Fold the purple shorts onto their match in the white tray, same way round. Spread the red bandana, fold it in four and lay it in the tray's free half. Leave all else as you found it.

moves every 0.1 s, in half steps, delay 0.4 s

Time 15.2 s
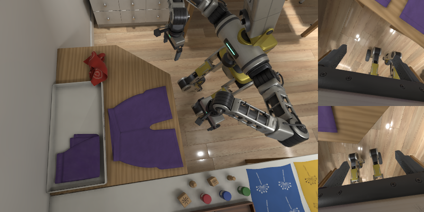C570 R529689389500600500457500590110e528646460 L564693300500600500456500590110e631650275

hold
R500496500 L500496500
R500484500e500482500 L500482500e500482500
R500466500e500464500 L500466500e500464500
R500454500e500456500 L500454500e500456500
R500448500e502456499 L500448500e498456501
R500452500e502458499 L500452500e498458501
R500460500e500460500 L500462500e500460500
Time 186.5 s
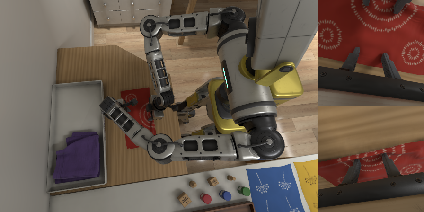C570 R502724313471596495515500401052e502643380 L476724309529596504515500401053e511647261

hold
hold
hold
R499504503500500500495 L501502497500500500495
hold
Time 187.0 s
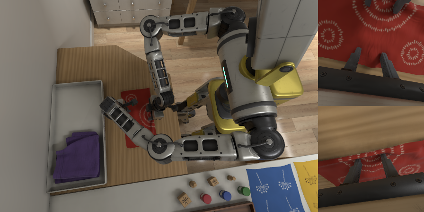C570 R502724312471596496515500401047e502643379 L476724309529596504515500401047e511647261

hold
L500504500
R499504503502500499495 L500504500500500500495
hold
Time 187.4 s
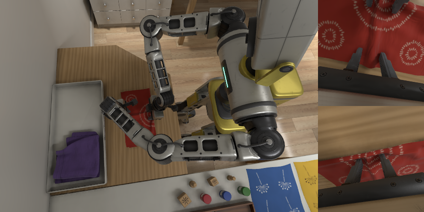C570 R502724312471596495515500401042e502643379 L476724309529596504515500401042e511647261

hold
R501504502500500500495 L499502498500500500495
hold
hold
R499504503502500499494 L500504500500500500495
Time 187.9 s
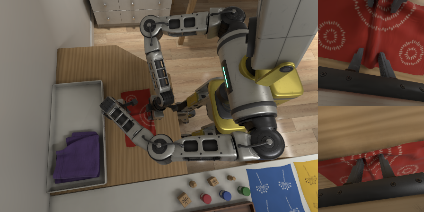C570 R502724312471596496516500401037e502643379 L476724309529596505515500401037e511647261

hold
hold
R501504502500502500495 L502502499499500498495
hold
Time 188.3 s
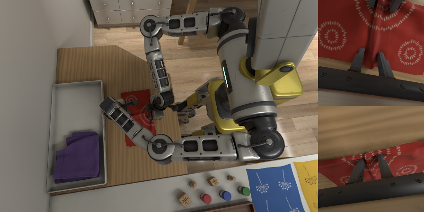C570 R502724312471596495516500401032e502643380 L476724309529596505515500401032e511647261

L500504500500500500500
R501504502502500499495 L499504498500500500494
hold
hold
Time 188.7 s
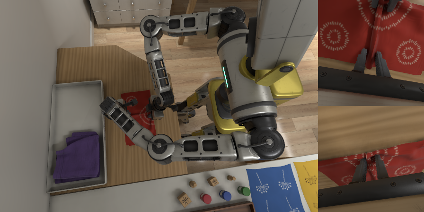C570 R502724312471596495515500401021e502643379 L476724309529596505515500401022e511647261

R499504503500500500492 L501502497500500500492
R499504503500500500492 L501502497500500500492
L499504498500500500495
hold
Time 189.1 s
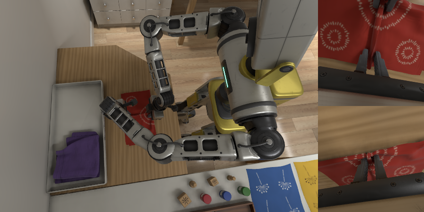C570 R502724312471596496515500401017e502643379 L476724309529596505515500401016e511647261

hold
hold
hold
hold
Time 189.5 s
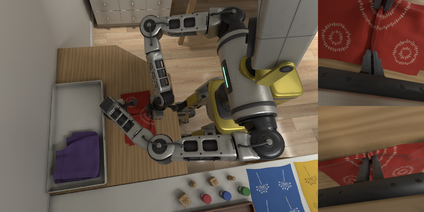C570 R502724313471596495515500401009e502643380 L476724309529596505515500401003e511647261

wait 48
R500498500 L500498500
R501492502 L500490500
R500482500 L499480498
R500474500500500500495 L500474500
R500472500 L500472500
R498472501 L500472500
R498474501 L500472500
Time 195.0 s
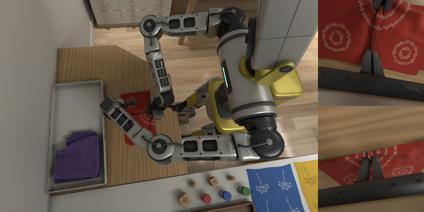C570 R502723313471596496515500401008e502643380 L476723309529596505515500401003e511647260

R500474500 L500474500
R501472502 L500474500
R501474502 L500474500
R500476500e497480499 L500476500
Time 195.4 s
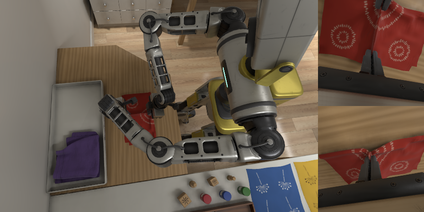C570 R502717313471596496515500401003e502639381 L476717309529596505515500401003e510644258

R500480500 L500480500
R500486500 L500484500
R500490500 L500490500
R500494500 L500494500e499490498
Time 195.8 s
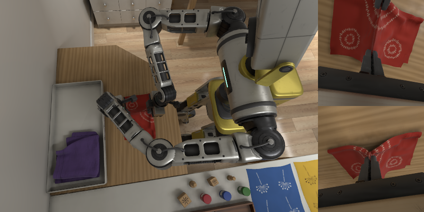C570 R502711313471596496515500401003e501636382 L476711309529596505515500401003e510641256

hold
hold
hold
R500486500500498500500 L500486500500498500500
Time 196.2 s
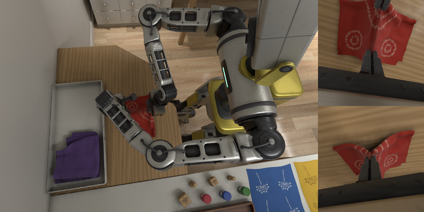C570 R502708313471596496515500401003e501633382 L476708309529596505515500401003e509639255

R500468500 L500468500
R498450501500496500500 L497450499500496500500
R497440502500496500500 L497440499500494500500
R497438502500494500500 L496438498500494500500
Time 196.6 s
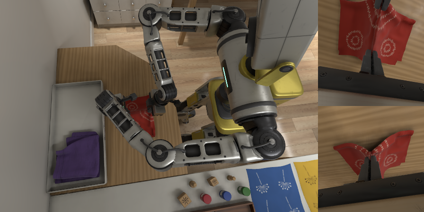C570 R502707313471596496515500401003e501633382 L476707309529596505515500401003e509638255

R497442502502494499500 L498442497500496500500
R495452503502494499500 L496452498500494500500e498472494
R494460506500492500500 L496460498500490500500e498474494
R490466506501484502500 L494466499503484501500e500482488
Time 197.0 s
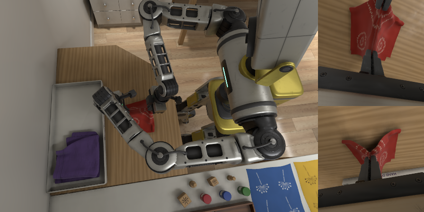C570 R502697313471596495518500402003e501627384 L476697309529596505518500402003e509633253

R488472507504476502500 L492470498504476502500e503488479
R483474511504472502500 L489474498504472502500e503486479
R480474513505472504500 L488476496506472501500
R475476516505472504500 L485476495505472504500
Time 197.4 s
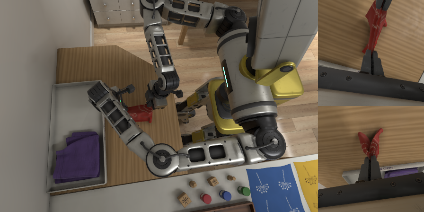C570 R501687314471596494522501402003e501621387 L475687308528596506522500402003e509627251

R470476516504472502500e511480529 L484478493505472504500
R467480519504474502500 L485480495504474502500
R465482520505474504500 L482480495504472502500
R464484518505472504500 L481482496505472504500
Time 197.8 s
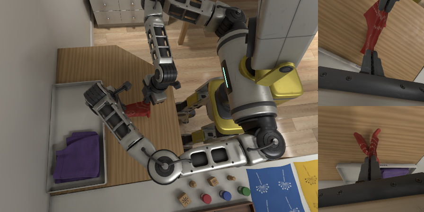C570 R497680316471595491541504409003e503617392 L473680307525596515541504409003e509625247

R462484519504472502500 L480484494505472504500
R462486519504472502500 L480488494504472502500
R461490517505472504500 L478492495504472502500
R460494516505472504500 L476494496505472504500
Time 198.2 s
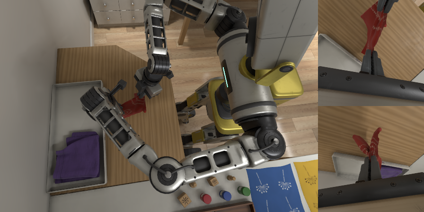C570 R490676320471595488559508419003e505614398 L470676306518596522559507420003e510623243

R462496515505472504500 L479496497505474504500
R462498515505476508500 L478498499506476510500
R461498513505478516500 L475500502505478516500e507492481
R458500512506480520500 L474500500505480518500
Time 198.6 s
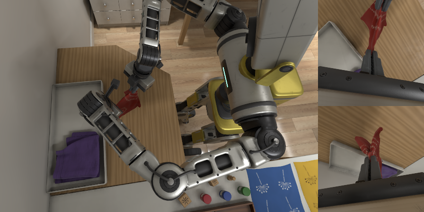C570 R483673324472595485572511432003e507613404 L466673305512595528573511432003e511622239

R456498513506480520500 L475498502505480518500
R456498513506478517500 L473498503506478520500
R454498513506480517500 L472498504506478520500
R451500512505480518500e504498507 L472500504506480517500
